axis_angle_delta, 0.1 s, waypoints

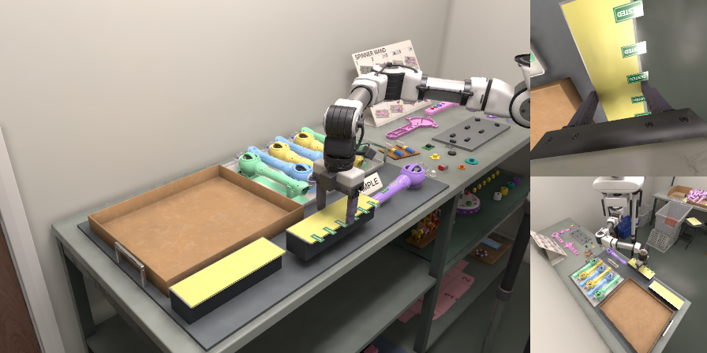R 674 319 100, -1 -1 -100, -85 52 0, 75. Base. Camera 579 1234 663, 25 -85 -46, -96 -28 0

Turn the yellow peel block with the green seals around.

position: -0.1 0.0 -2.6; rotation: -0.44 -0.38 -0.82 0.4; gripper: 6.2
base: 0.0 0.0 0.0
